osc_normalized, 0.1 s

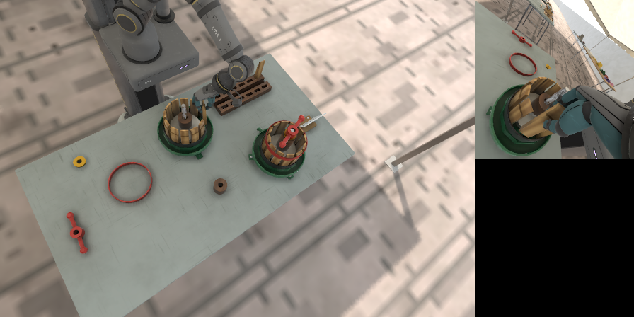R 419 54 973, 0 0 -100, -50 -87 0, 7, tips 12 29 104, 21 48 106, 5 50 105. Base. Camera 856 -231 1775, -25 32 -92, 56 82 13

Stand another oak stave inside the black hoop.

[0.011, -0.003, -0.013, -0.028, 0.003, -0.027, 1.00, 0.000, 0.000, 0.000, 0.000, 0.000, 0.000, 0.000, 0.000, 0.000, 0.000, 0.000, 0.000]
